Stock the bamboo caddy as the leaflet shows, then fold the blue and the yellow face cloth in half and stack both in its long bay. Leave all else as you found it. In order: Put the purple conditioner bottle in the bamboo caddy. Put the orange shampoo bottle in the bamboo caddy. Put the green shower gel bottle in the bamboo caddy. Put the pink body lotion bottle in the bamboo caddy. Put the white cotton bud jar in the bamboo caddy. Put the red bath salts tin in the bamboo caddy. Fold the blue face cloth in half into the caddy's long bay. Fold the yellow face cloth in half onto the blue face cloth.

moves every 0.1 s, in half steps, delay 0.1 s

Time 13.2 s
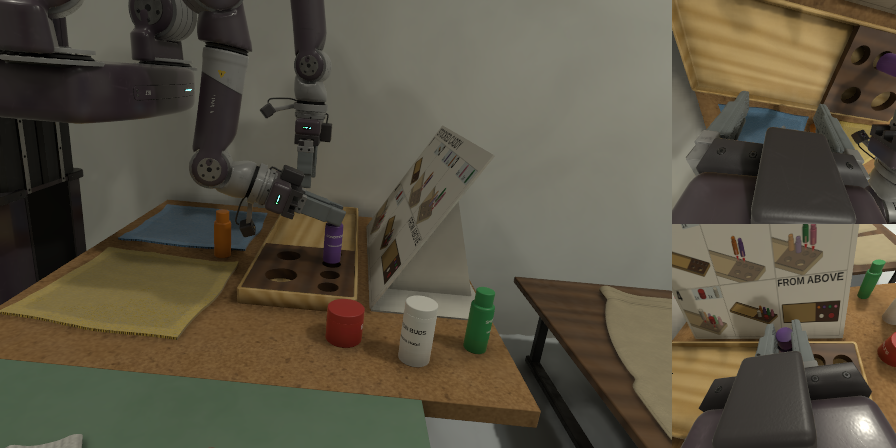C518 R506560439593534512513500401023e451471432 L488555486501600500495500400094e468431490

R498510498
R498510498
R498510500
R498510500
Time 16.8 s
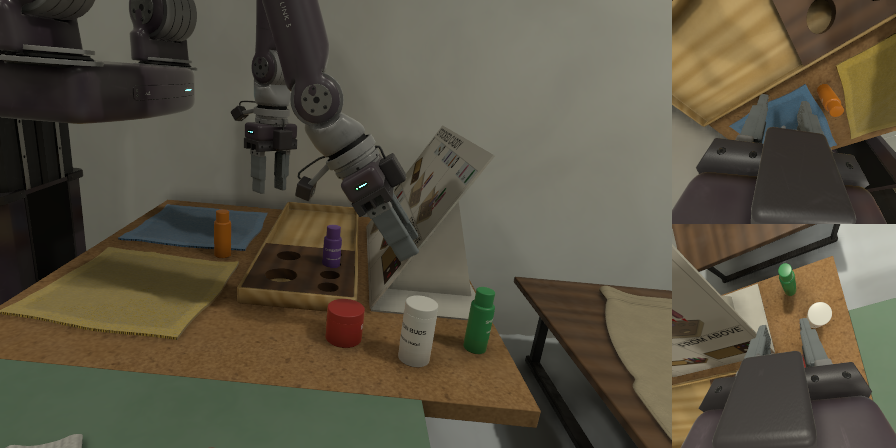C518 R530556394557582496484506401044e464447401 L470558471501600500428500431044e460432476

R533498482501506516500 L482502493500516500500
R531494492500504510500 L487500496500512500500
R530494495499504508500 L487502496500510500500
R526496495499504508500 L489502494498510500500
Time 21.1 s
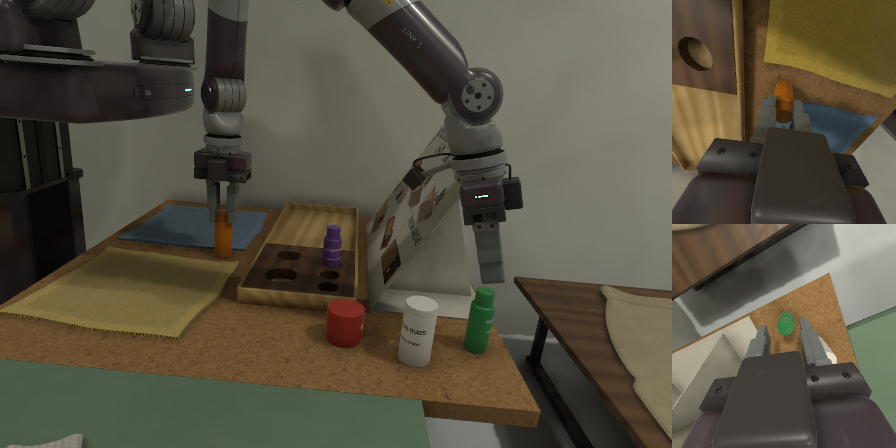C518 R556561388526596491470500405044e483467400 L451571455500600500400500504024e450444456

hold
L498502502498500500493
hold
L498502502500500500504
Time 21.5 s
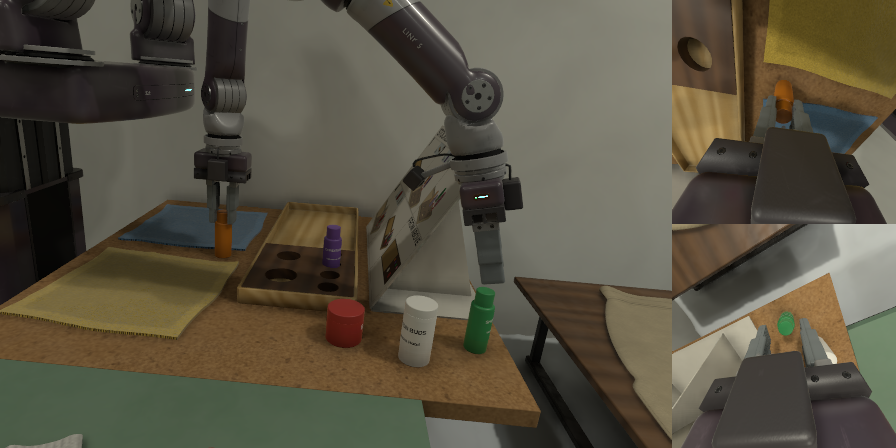C518 R557561388526596491470500405044e483467400 L451571455499600499400499504024e450444456

hold
Le526504467
hold
hold
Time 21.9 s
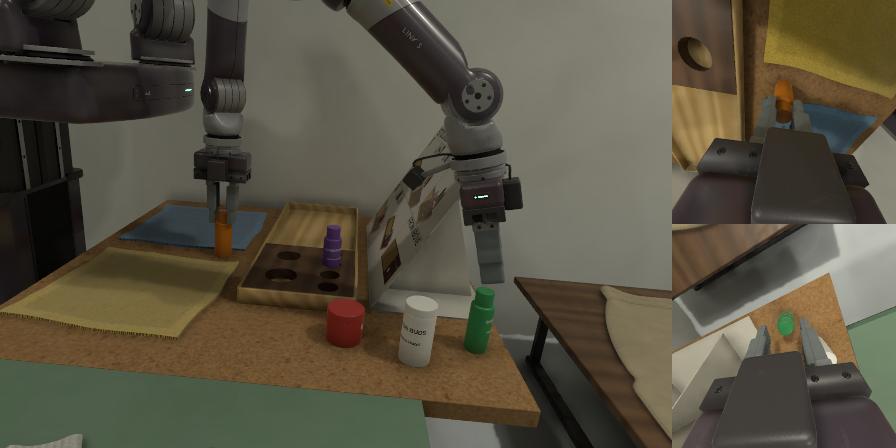C518 R556561388526596491470500405044e483467400 L451571455499600500400499504024e450444456

L498498502
L498484502
L504462501
L520436500
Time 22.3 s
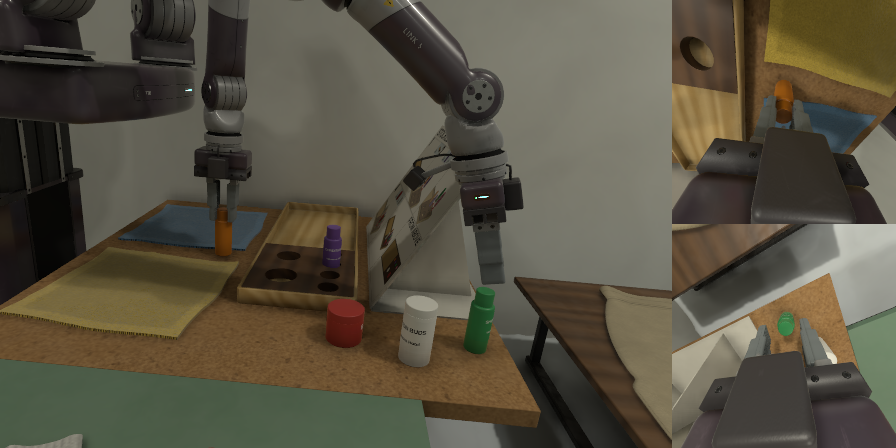C518 R557561388526596491470500405044e483467400 L451568455499600500400499505024e450443457

L542428498
L564450496
L582476495500500500500
L596490493
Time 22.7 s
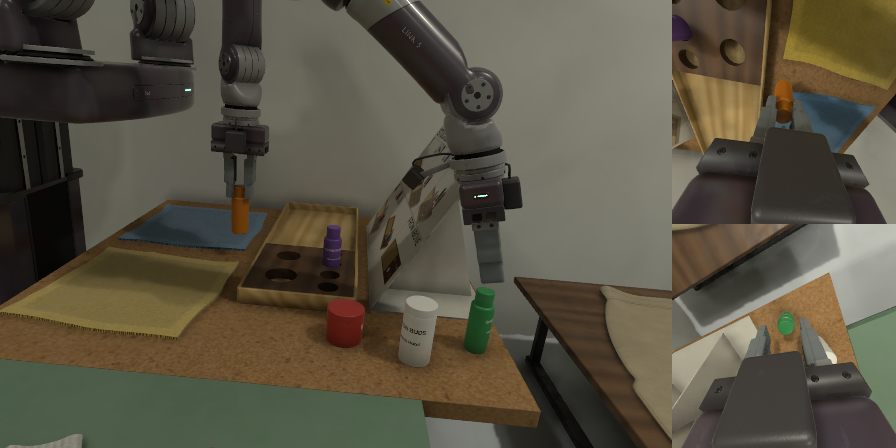C518 R556561388526596491470500405044e483467400 L461557455500600500400500505024e452431461

L605496495
L611500496
L615502495
L613502494
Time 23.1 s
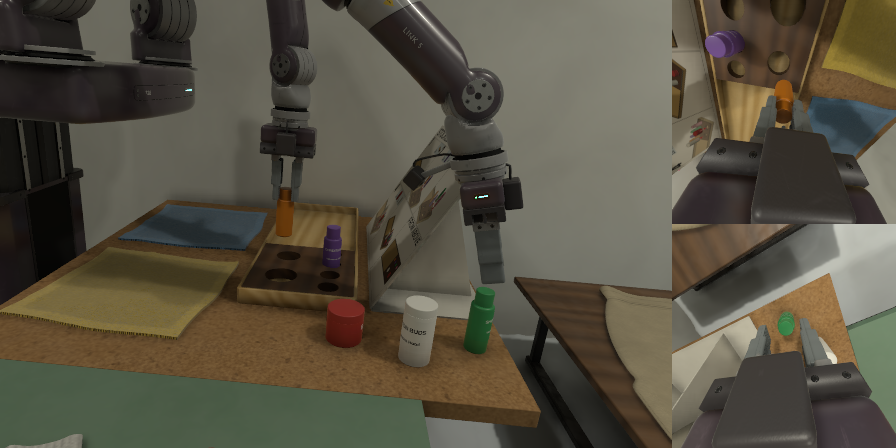C518 R557561388526596491470500405044e483467400 L484556453499600500400499505024e461434467

L609504494
L580510496500500498500
L544518498
L516518501
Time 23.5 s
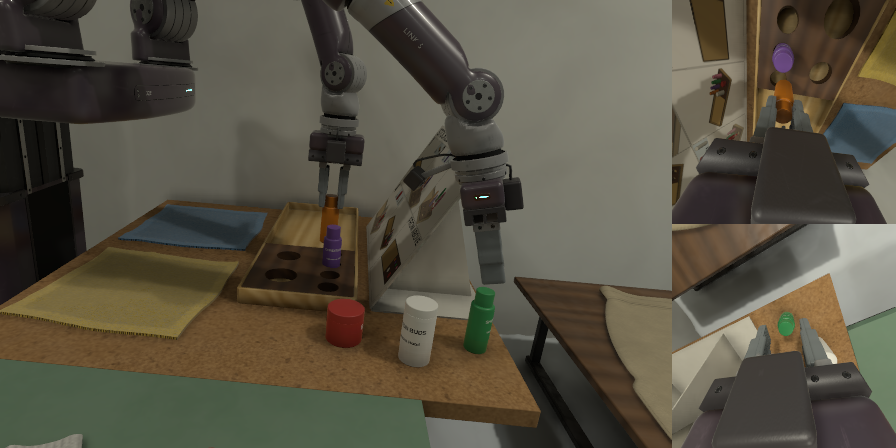C518 R557561388526596491470500405044e483467400 L504558452499600500400499505024e470441469

L504510501
L500504500
hold
hold
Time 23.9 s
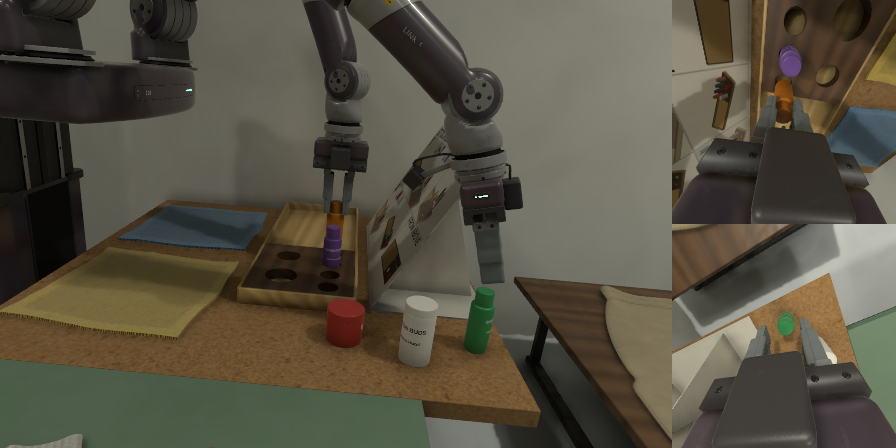C518 R557561388526596491470500405044e483467400 L505560452500600500400500505024e471445469

L498498502
L498500500
L500502498
L501504494
L501504494
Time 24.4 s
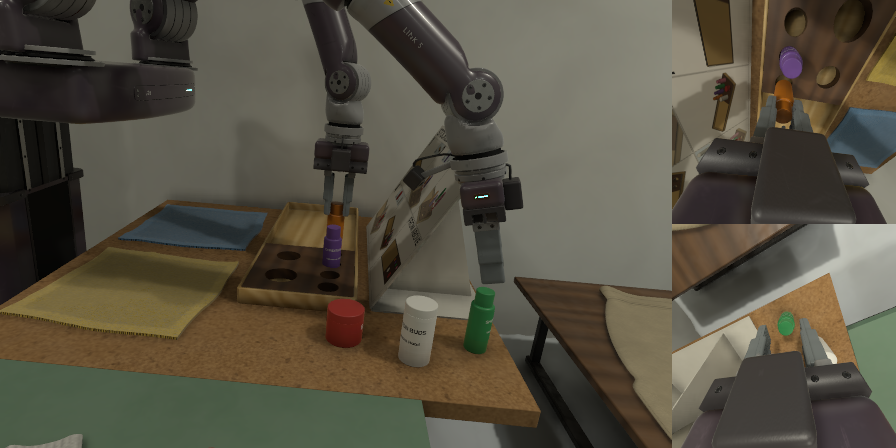C518 R557561388526596491470500405044e483467400 L505561451500600500400500505024e472445469

L499506496
L500508498
L498510500
L498510502
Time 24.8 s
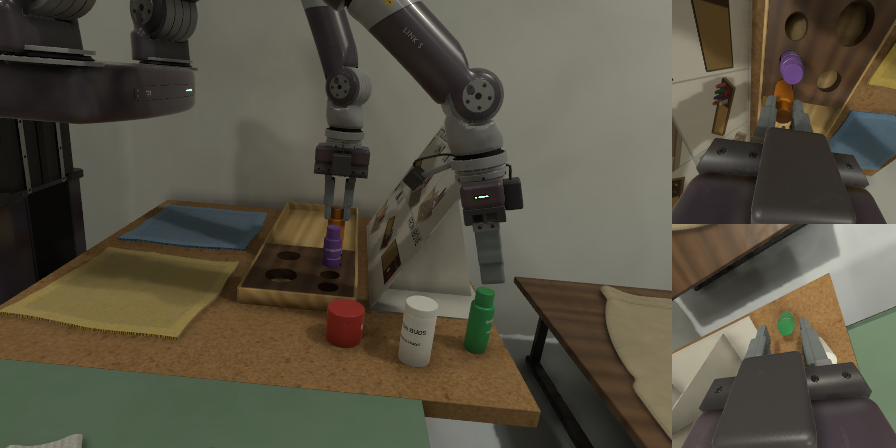C518 R557561388526596491470500405044e483467400 L506563450500600500400500505024e472447468

L498510502
L498510502
L498510502
L498510500
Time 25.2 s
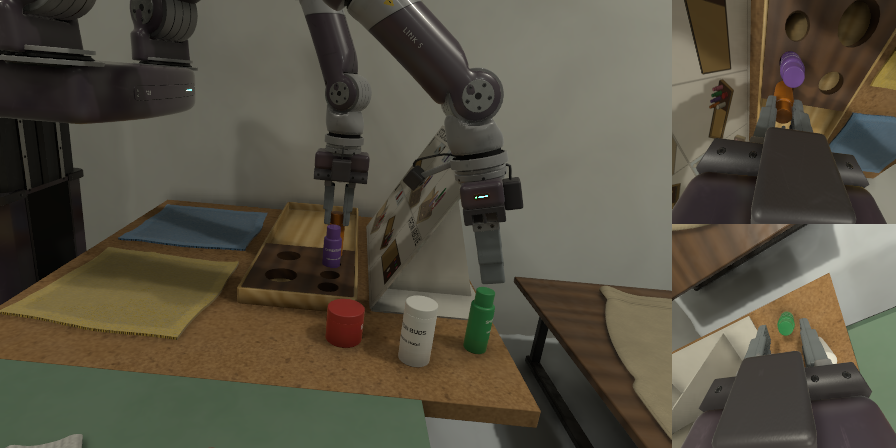C518 R557561388526596491470500405044e483467400 L506566450500600500400500505024e473449468

L498508500
L496510503
L496510503
L498510502
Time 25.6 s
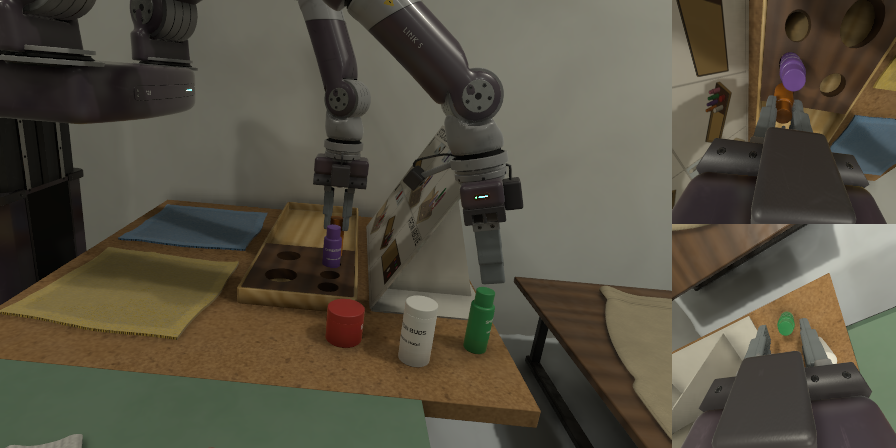C518 R557561388526596491470500405044e483467400 L505568451500600500400500505023e473451467

L498508500
L498498502
hold
hold
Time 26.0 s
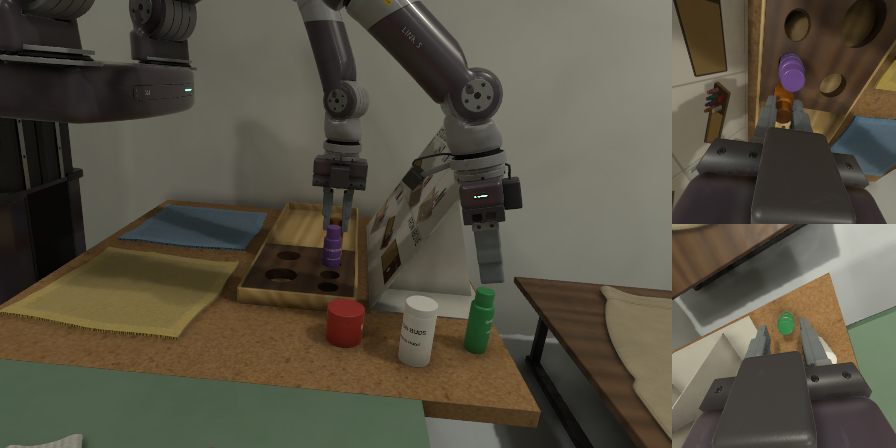C518 R556561388526596491470500405044e483467400 L505568451500600500400500505024e473452467

L498498500
hold
hold
L498498500500500500510
